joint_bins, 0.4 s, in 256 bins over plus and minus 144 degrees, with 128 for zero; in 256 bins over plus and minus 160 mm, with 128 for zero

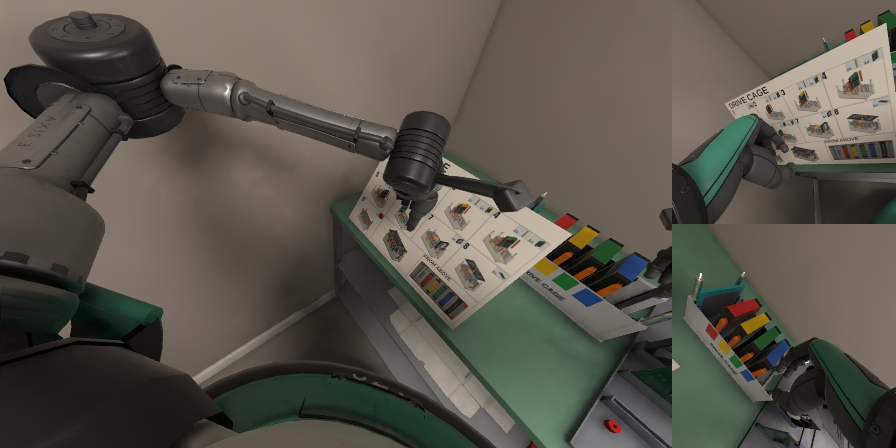R joints 24 106 -35 125 56 -59 67, 397 -450 211, -6 -12 -99, 90 -45 0, 22, tips 14 28 124, 24 65 125, 6 65 125, -10 40 66, -21 39 59. L joints 102 27 -99 121 58 -75 85, 400 -40 240, 0 -1 -100, -97 26 0, 9, tips 15 -30 124, 15 -63 125, 7 -44 75, -10 -41 66, -22 -39 59. Torso joints 364. Base. Head 17 49. Camera 86 22 567, 61 19 -77, 28 -96 -1

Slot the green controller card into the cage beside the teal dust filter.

128 128 128 129 127 126 131 59 128 128 128 128 128 128 128 128 128 128 128 128 128 128 128 128 128 128 128 128 128 128 23 128 128 128 128 128 128 128 128 128 128 128 128 128 128 128 128 128 128 128 128 128
